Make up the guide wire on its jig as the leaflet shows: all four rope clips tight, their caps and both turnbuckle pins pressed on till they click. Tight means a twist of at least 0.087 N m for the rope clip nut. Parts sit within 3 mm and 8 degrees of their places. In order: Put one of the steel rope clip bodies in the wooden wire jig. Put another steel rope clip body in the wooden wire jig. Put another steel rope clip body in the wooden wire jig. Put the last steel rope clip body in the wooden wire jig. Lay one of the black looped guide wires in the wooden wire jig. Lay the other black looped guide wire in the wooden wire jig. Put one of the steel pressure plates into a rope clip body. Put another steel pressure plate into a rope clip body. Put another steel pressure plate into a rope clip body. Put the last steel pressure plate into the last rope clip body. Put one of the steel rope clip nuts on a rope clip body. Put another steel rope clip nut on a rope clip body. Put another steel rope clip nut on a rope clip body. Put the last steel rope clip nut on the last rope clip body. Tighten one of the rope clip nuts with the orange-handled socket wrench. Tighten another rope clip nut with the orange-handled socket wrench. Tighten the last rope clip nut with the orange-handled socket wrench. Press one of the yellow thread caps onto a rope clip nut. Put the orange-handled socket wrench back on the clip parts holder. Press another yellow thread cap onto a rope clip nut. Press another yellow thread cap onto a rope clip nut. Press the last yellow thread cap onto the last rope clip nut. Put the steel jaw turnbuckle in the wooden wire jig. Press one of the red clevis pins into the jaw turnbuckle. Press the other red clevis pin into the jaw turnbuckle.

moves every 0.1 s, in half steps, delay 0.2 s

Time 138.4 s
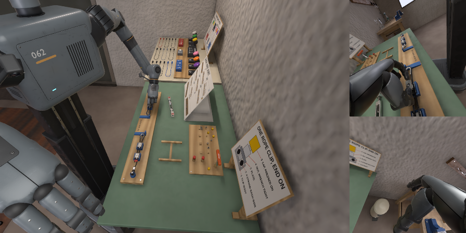C543 R459567274500600500588500452096t517487622i529606623m506607625r482607621e382589272 L460684475484599501487497599010t517473608i525436609m506455565r487458558e420566506

L502500501500514500500
L500500500500510500500
L500502500
hold
L500502500
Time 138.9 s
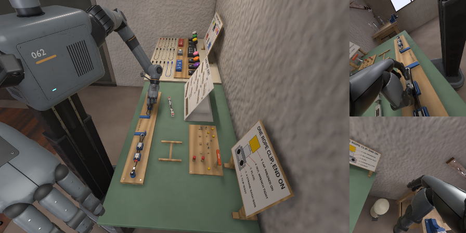C543 R459567274500600500588500452096t517487622i529606623m506607625r482607621e382589272 L460684476484599502497498600010t517473608i525436609m506455565r487458558e423566506

L500502500
L500504500
hold
L498502499
L498504499
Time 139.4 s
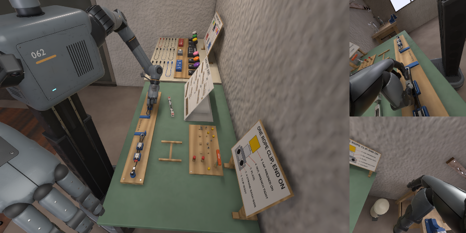C543 R459567274500600500588500452096t517487622i529606623m506607625r482607621e382589272 L461685476484599502497498600010t517473608i525436609m506455565r487458558e423567506

L500506500
L500506500
L500508500
L500510500
L500512500
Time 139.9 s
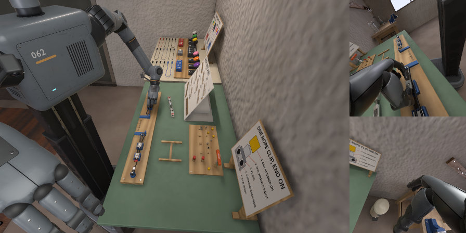C543 R458567274500600500588500452096t517487622i529606623m506607625r482607621e382589272 L460686476484599502497498600010t517473608i525436609m506455565r487458558e423568506

L500512500500502500500
L500510500
L500508500
L500504500
hold
